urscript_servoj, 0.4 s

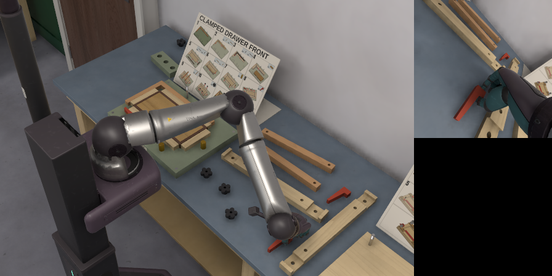R joints 23 89 -59 86 -63 -83 46, 395 -380 16, 0 0 -100, 96 27 0, 7, tips 15 30 124, 15 62 125, 7 43 73, -10 40 66, -21 39 59. Torso joints 831. Base. Camera -438 -948 1440, 47 53 -71, 75 -66 0
servoj([0.4081, 1.5465, -1.0245, 1.5047, -1.1053, -1.4447, 0.7978])
rq_move(235)
set_thumb([0.015, 0.030, 0.124])
set_index([0.015, 0.062, 0.125])
set_middle([0.007, 0.043, 0.073])
set_ring([-0.010, 0.040, 0.066])
set_little([-0.021, 0.039, 0.059])
set_torso([0.831])
set_base([0.000, 0.000, 0.0000])

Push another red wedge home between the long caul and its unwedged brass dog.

rq_move(255)
set_thumb([0.017, 0.047, 0.119])
set_index([0.018, 0.046, 0.119])
set_middle([0.007, 0.043, 0.069])
set_ring([-0.010, 0.040, 0.061])
set_little([-0.020, 0.040, 0.055])
